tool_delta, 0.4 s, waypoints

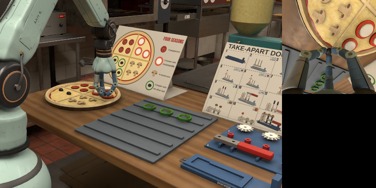R -132 439 1269, 1 100 1, 61 -1 79, 13, tips 0 -15 146, 12 8 146, -12 7 146. Base. Camera 500, 1 33 94, 100 -3 0

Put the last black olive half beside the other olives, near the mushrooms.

R636438500501501503488t500508497i491492494m507494495 B500500500
